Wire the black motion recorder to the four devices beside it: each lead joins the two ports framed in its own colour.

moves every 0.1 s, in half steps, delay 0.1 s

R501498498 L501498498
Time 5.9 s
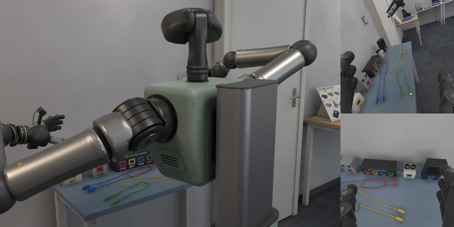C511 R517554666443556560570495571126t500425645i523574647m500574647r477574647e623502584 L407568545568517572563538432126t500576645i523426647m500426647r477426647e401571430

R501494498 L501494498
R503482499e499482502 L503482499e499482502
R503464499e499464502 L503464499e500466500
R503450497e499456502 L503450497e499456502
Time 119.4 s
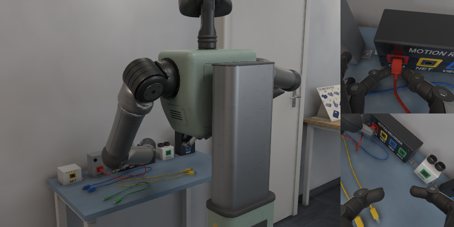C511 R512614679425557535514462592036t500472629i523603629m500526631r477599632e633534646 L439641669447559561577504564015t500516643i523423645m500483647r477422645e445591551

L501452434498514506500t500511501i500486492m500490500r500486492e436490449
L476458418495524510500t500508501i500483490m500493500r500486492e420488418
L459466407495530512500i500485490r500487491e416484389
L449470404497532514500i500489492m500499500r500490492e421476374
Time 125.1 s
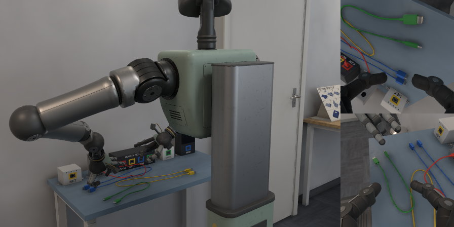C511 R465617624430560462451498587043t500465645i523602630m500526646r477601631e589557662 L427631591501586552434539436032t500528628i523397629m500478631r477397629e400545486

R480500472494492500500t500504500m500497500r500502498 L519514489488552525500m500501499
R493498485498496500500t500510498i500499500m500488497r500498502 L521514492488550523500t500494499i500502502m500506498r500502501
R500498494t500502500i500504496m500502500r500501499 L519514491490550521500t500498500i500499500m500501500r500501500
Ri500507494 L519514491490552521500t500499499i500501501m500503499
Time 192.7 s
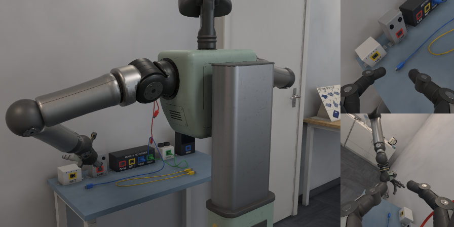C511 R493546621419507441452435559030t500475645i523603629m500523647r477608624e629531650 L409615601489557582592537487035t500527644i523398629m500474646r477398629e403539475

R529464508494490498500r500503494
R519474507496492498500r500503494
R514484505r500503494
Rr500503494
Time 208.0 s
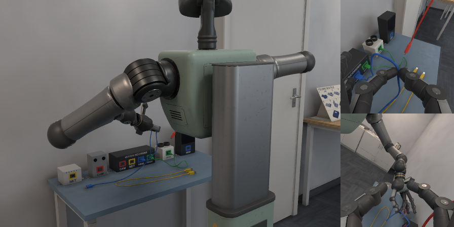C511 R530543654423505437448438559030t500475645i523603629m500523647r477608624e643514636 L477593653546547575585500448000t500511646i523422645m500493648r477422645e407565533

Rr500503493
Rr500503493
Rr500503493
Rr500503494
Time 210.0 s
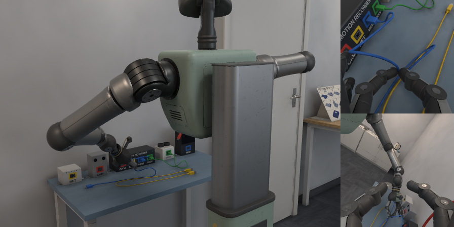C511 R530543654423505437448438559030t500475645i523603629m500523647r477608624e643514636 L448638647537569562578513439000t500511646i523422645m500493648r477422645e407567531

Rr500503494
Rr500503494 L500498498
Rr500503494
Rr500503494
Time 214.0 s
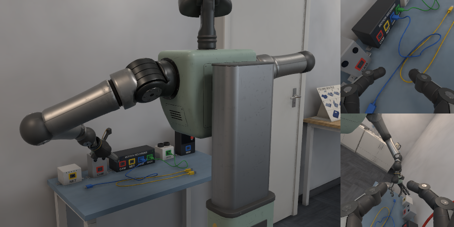C511 R530543654423505437448438559030t500475645i523603629m500523647r477608624e643513636 L429619626528563572583521449036t500528645i523398630m500474647r477397629e399553502

Rr500503494
Rr500503494
Rr500503494
Rr500503494
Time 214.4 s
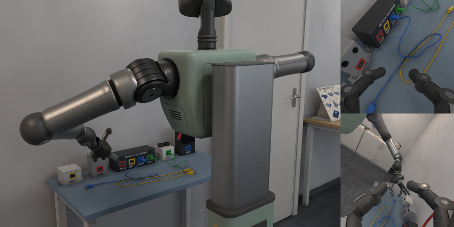C511 R530543654423505437448438559030t500475645i523603629m500523647r477608624e643513636 L429619626528563572583521449036t500528645i523398630m500474647r477397629e399553502

Rr500503494
Rr500503494
Rr500503494
Rr500503494
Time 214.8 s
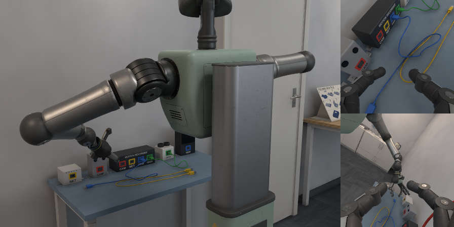C511 R530543654423505437448438559030t500475645i523603629m500523647r477608624e643513636 L429619626528563572583521449036t500528645i523398630m500474647r477397629e399553502

Rr500502495
Rr500502495
Rr500502495
Rr500503494
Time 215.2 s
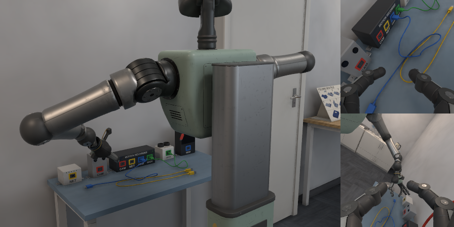C511 R530543654423505437448438559030t500475645i523603629m500523647r477607624e643513636 L429619626528563572583521449036t500528645i523398630m500474647r477397629e399553502

Rr500503494
Rr500503494
Rr500503493
Rr500504493
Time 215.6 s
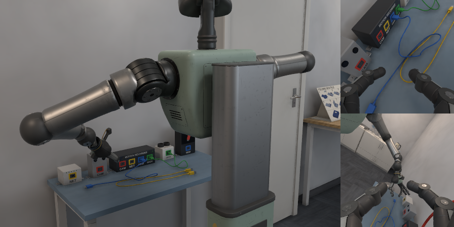C511 R530543654423505437448438559030t500475645i523603629m500523647r477607624e643513636 L429619626528563572583521449036t500528645i523398630m500474647r477397629e399553502

Rr500504493
Rr500503493
Rr500503494
Rr500503494
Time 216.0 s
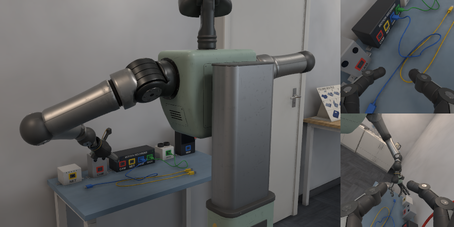C511 R530543654423505437448438559030t500475645i523603629m500523647r477608624e643513636 L429619626528563572583521449036t500528645i523398630m500474647r477397629e399553502

Rr500503494
Rr500503494
Rr500503494
Rr500503494
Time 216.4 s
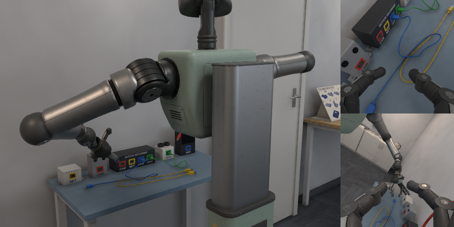C511 R530543654423505437448438559030t500475645i523603629m500523647r477608624e643513636 L429619626528563572583521449036t500528645i523398630m500474647r477397629e399553502

Rr500503494
Rr500503494
Rr500503494
Rr500503494
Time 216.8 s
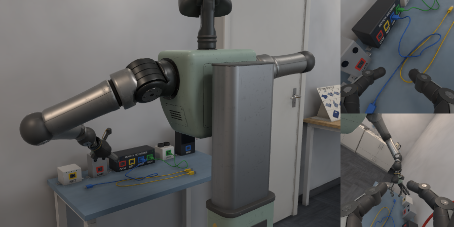C511 R530543654423505437448438559030t500475645i523603629m500523647r477608624e643513636 L429619626528563572583521449036t500528645i523398630m500474647r477397629e399553502

Rr500503494
Rr500503494
Rr500503494
Rr500503494
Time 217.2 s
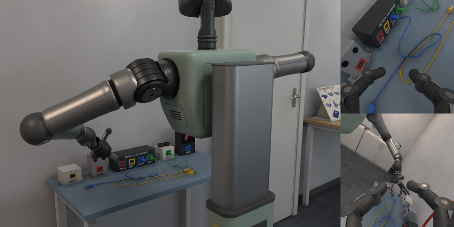C511 R530543654423505437448438559030t500475645i523603629m500523647r477608624e643513636 L429619626528563572583521449036t500528645i523398630m500474647r477397629e399553502

Rr500503494
Rr500503494
Rr500503494
Rr500503494
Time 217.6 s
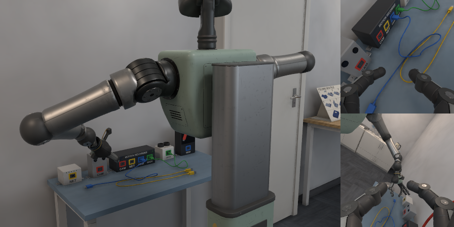C511 R530543654423505437448438559030t500475645i523603629m500523647r477608624e643513636 L429619626528563572583521449036t500528645i523398630m500474647r477397629e399553502

Rr500503494
Rr500503494
Rr500503494
Rr500503494
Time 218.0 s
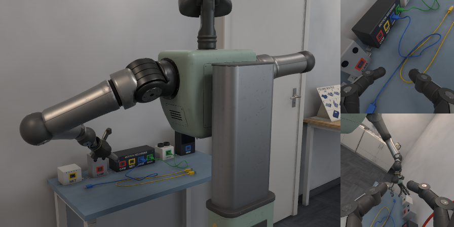C511 R530543654423505437448438559030t500475645i523603629m500523647r477608624e643513636 L429619626528563572583521449036t500528645i523398630m500474647r477397629e399553502

Rr500503494
Rr500503494
Rr500503494
Rr500503494
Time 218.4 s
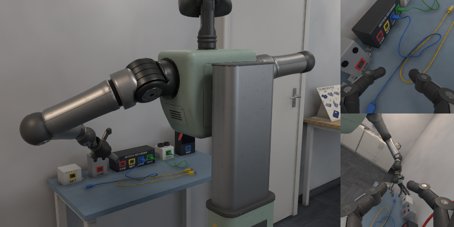C511 R530543654423505437448438559030t500475645i523603629m500523647r477608624e643513636 L429619626528563572583521449036t500528645i523398630m500474647r477397629e399553502

Rr500503494
Rr500503494
Rr500503494
Rr500503494
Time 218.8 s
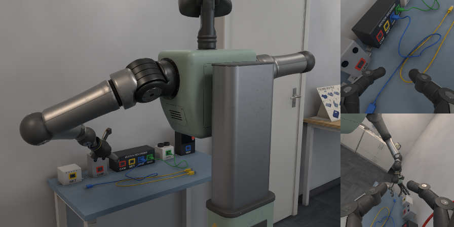C511 R530543654423505437448438559030t500475645i523603629m500523647r477608624e643513636 L429619626528563572583521449036t500528645i523398630m500474647r477397629e399553502

Rr500503494
Rr500503494
Rr500503494
Rr500502495
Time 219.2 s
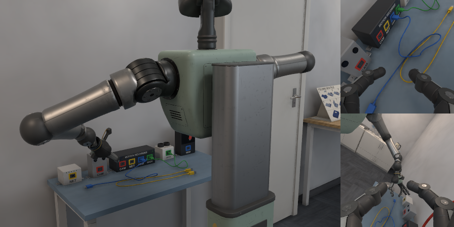C511 R530543654423505437448438559030t500475645i523603629m500523647r477608624e643513636 L429619626528563572583521449036t500528645i523398630m500474647r477397629e399553502

Rr500502495
Rr500503494
Rr500503494
Rr500503494
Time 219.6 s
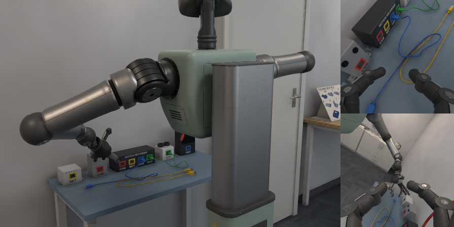C511 R530543654423505437448438559030t500475645i523603629m500523647r477607624e643513636 L429619626528563572583521449036t500528645i523398630m500474647r477397629e399553502

Rr500503494
Rr500503494
Rr500503494
Rr500503493
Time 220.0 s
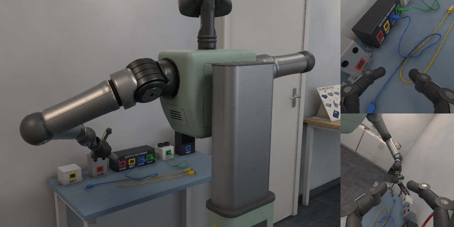C511 R530543654423505437448438559030t500475645i523603629m500523647r477607624e643513636 L429619626528563572583521449036t500528645i523398630m500474647r477397629e399553502

Rr500504493
Rr500504493
Rr500503493
Rr500503494
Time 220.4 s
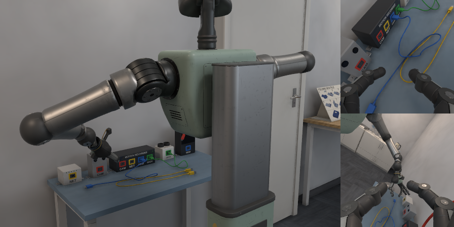C511 R530543654423505437448438559030t500475645i523603629m500523647r477608624e643513636 L429619626528563572583521449036t500528645i523398630m500474647r477397629e399553502

Rr500503494
Rr500503494
Rr500503494
Rr500503494
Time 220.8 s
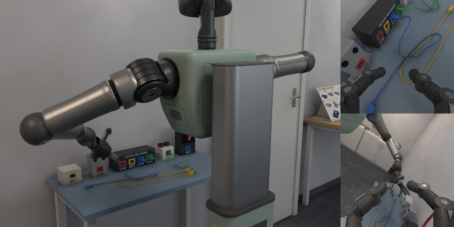C511 R530543654423505437448438559030t500475645i523603629m500523647r477608624e643513636 L429619626528563572583521449036t500528645i523398630m500474647r477397629e399553502

Rr500503494
Rr500503494
Rr500503494
Rr500503494
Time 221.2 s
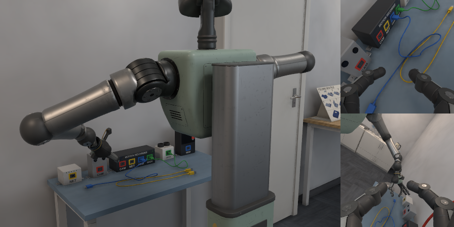C511 R530543654423505437448438559030t500475645i523603629m500523647r477608624e643513636 L429619626528563572583521449036t500528645i523398630m500474647r477397629e399553502

Rr500503494
Rr500503494
Rr500503494
Rr500503494
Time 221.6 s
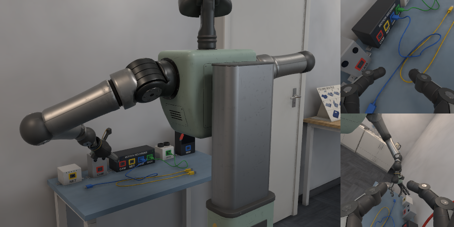C511 R530543654423505437448438559030t500475645i523603629m500523647r477608624e643513636 L429619626528563572583521449036t500528645i523398630m500474647r477397629e399553502

Rr500503494
Rr500503494
Rr500502494
Rr500502495
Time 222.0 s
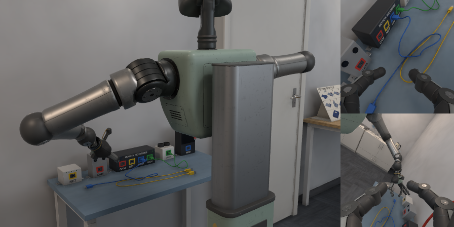C511 R530543654423505437448438559030t500475645i523603629m500523647r477608624e643513636 L429619626528563572583521449036t500528645i523398630m500474647r477397629e399553502

Rr500502495
Rr500503494
Rr500503494
Rr500503494
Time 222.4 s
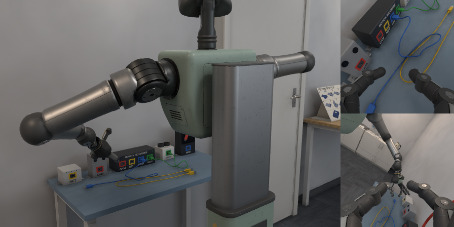C511 R530543654423505437448438559030t500475645i523603629m500523647r477607624e643513636 L429619626528563572583521449036t500528645i523398630m500474647r477397629e399553502

Rr500503494
Rr500503494
Rr500503493
Rr500503493
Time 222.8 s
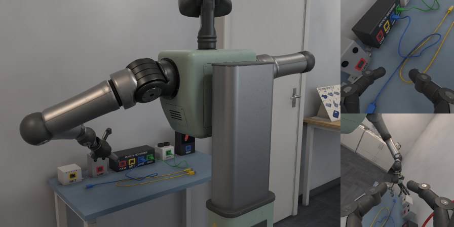C511 R530543654423505437448438559030t500475645i523603629m500523647r477607624e643513636 L429619626528563572583521449036t500528645i523398630m500474647r477397629e399553502

Rr500504493
Rr500503493
Rr500503494
Rr500503494
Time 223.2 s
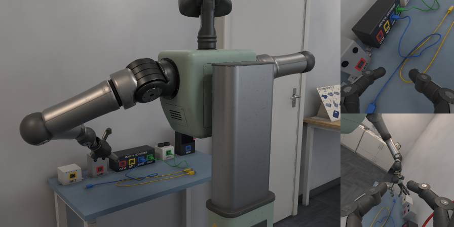C511 R530543654423505437448438559030t500475645i523603629m500523647r477608624e643513636 L429619626528563572583521449036t500528645i523398630m500474647r477397629e399553502

Rr500503494
Rr500503494
Rr500503494
Rr500503494
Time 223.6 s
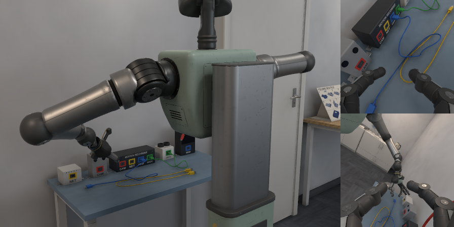C511 R530543654423505437448438559030t500475645i523603629m500523647r477608624e643513636 L429619626528563572583521449036t500528645i523398630m500474647r477397629e399553502

Rr500503494
Rr500503494
Rr500503494
Rr500503494
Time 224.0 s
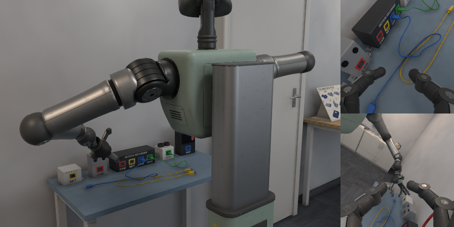C511 R530543654423505437448438559030t500475645i523603629m500523647r477608624e643513636 L429619626528563572583521449036t500528645i523398630m500474647r477397629e399553502

Rr500503494
Rr500503494
Rr500503494
Rr500503494
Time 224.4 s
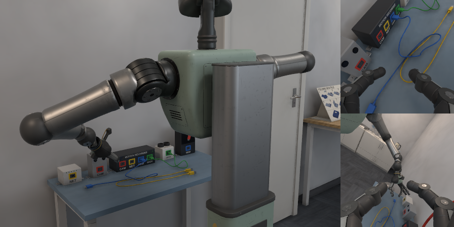C511 R530543654423505437448438559030t500475645i523603629m500523647r477608624e643513636 L429619626528563572583521449036t500528645i523398630m500474647r477397629e399553502

Rr500503494
Rr500503494
Rr500503494
Rr500503494
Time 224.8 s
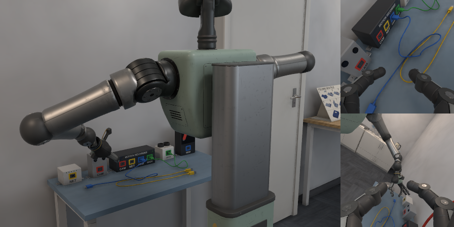C511 R530543654423505437448438559030t500475645i523603629m500523647r477608624e643513636 L429619626528563572583521449036t500528645i523398630m500474647r477397629e399553502

Rr500503494
Rr500503494
Rr500503494
Rr500503494
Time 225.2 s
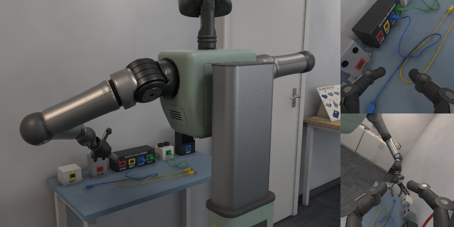C511 R530543654423505437448438559030t500475645i523603629m500523647r477608624e643513636 L429619626528563572583521449036t500528645i523398630m500474647r477397629e399553502

Rr500503494
Rr500503494
Rr500503494
Rr500503494
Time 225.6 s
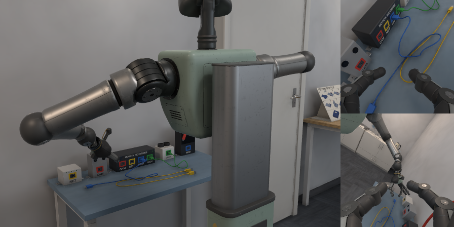C511 R530543654423505437448438559030t500475645i523603629m500523647r477608624e643513636 L429619626528563572583521449036t500528645i523398630m500474647r477397629e399553502

Rr500503494
Rr500503494
Rr500502495
Rr500502495
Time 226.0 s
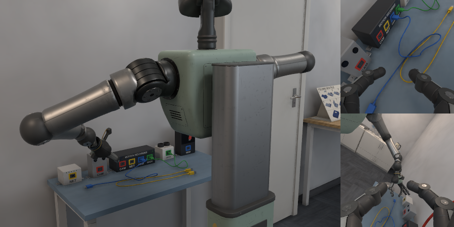C511 R530543654423505437448438559030t500475645i523603629m500523647r477608624e643513636 L429619626528563572583521449036t500528645i523398630m500474647r477397629e399553502

Rr500503494
Rr500503494
Rr500503494
Rr500503494
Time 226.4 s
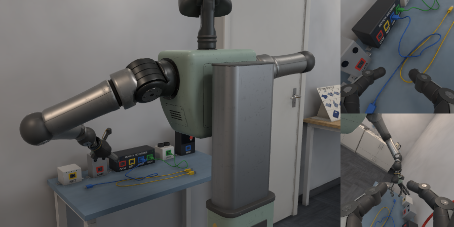C511 R530543654423505437448438559030t500475645i523603629m500523647r477607624e643513636 L429619626528563572583521449036t500528645i523398630m500474647r477397629e399553502

Rr500503494
Rr500503494
Rr500503493
Rr500503493
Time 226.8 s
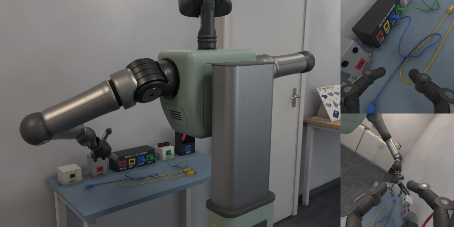C511 R530543654423505437448438559030t500475645i523603629m500523647r477607624e643513636 L429619626528563572583521449036t500528645i523398630m500474647r477397629e399553502

Rr500504493
Rr500503493
Rr500503494
Rr500503494
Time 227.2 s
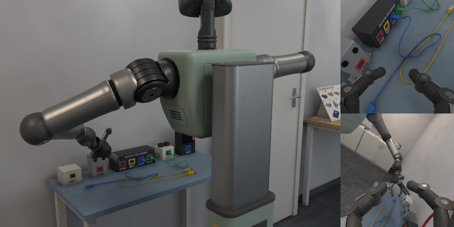C511 R530543654423505437448438559030t500475645i523603629m500523647r477608624e643513636 L429619626528563572583521449036t500528645i523398630m500474647r477397629e399553502

Rr500503494
Rr500503494
R498498496r500503494 L493496491
R496498494r500503494 L477494482502498500500
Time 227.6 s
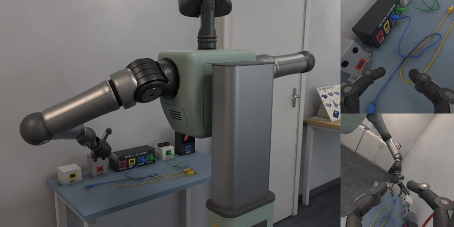C511 R530543654423505437448438559030t500475645i523603629m500523647r477608624e643514636 L429619626528563572583521449036t500528645i523398630m500474647r477397629e399552502

R491498489r500503494 L454492466502494502500
R485500485r500503494 L430488449504492502500
R478500478r500503494 L414482439504490502500
R472500472500502500500r500503494 L410484437504490504500
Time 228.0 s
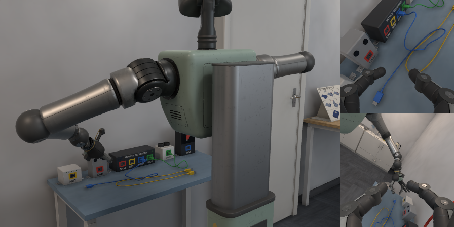C511 R528543652423505437448438559030t500475645i523603629m500523647r477608624e642514637 L417617618524562574585523453036t500528645i523398630m500474647r477397629e399546491

R464500467r500503494 L410484437504490504500
R459502463502502498500r500503494 L410484437504490502500
R451502456502502498500r500503494 L408484437504490502500
R446504450502504498500r500503494 L410484437504490504500
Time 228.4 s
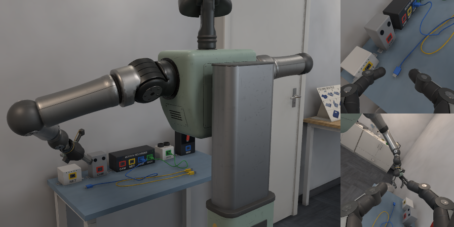C511 R519544645422506438448438559030t500475645i523603629m500523647r477608624e641517639 L397613605517561577588526460036t500528645i523398630m500474647r477397629e400537480

R440504447r500503494 L412484437504490504500
R434506443500504498500r500503494 L412484437504490504500
R430506439500504498500r500503494 L426486448504492502500
R429506436502504498500r500503494 L447488462504494502500
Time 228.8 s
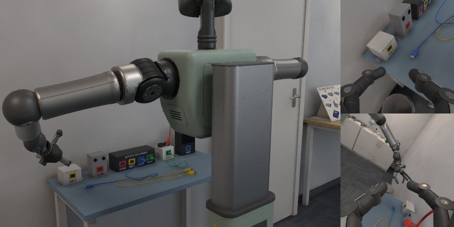C511 R505545633421507440449439560030t500475645i523603629m500523647r477608624e636524645 L378610591509559580590530468036t500528645i523398630m500474647r477397629e402530473

R427508436502504498500r500503494e451542542 L468494477502496502500
R428510440502506498500r500503494e445542542 L489496491
R430512441502506498500r500503494
R429514436500504496500r500503494
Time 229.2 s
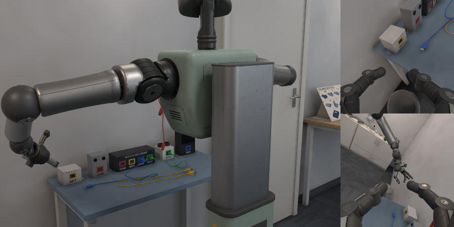C511 R488547620419509442450439561030t500475645i523603629m500523647r477608624e624534654 L372609587507558581590531470036t500528645i523398630m500474647r477397629e403529472

R430514439500504496500r500503494
R428516438502506496500r500503494
R428518438502506496500r500503494
R428518440502506496500r500502495e402548523
